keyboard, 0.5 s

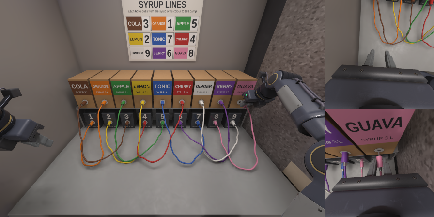R 431 317 566, 0 77 64, 100 0 0, 17. L -386 298 280, 0 90 43, 100 0 0, 30. Base. Head 0 31. Camera 515, 0 52 86, 100 0 0

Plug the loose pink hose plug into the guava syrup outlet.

R> w13 x16
